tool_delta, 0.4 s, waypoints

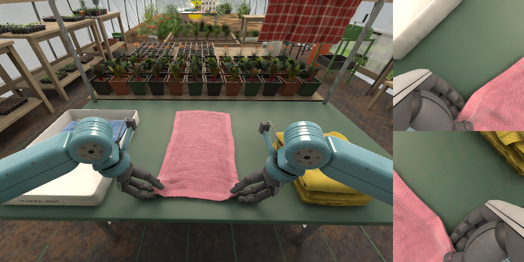R 115 420 240, -77 64 2, 64 77 3, 16, tips 15 31 124, 22 62 126, 5 63 125. L -112 419 252, 77 64 2, 64 -77 -2, 16, tips 15 -32 124, 22 -62 125, 5 -63 125. Base. Head 0 40. Camera 452, 0 64 77, 100 0 0

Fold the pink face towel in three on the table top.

R501500500500500500506t500497500i500503500m499503500 L500500500500500500507t500503500i499497501m500497500 B500500500
